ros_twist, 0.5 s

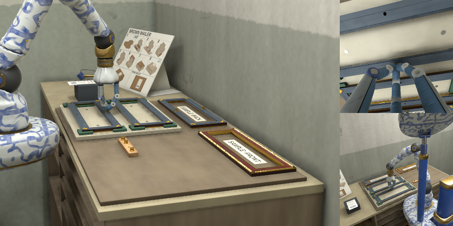R 417 132 65, 0 0 -100, 66 75 0, 0, tips 0 -8 147, 7 4 148, -7 4 147. Base. Camera 26 -1866 554, 29 92 -25, 95 -30 0

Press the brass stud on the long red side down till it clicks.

twist: {linear: {x: 0.000, y: 0.000, z: -0.008}, angular: {x: 0.00, y: 0.00, z: 0.00}}
gripper: {position: 0.002}
thumb: {thumb_x: 0.000, thumb_y: 0.011, thumb_z: -0.007}
index: {index_x: -0.013, index_y: -0.008, index_z: -0.011}
middle: {middle_x: 0.013, middle_y: -0.007, middle_z: -0.010}
cmd_vel: {linear: {x: 0.000, y: 0.000}, angular: {z: 0.000}}
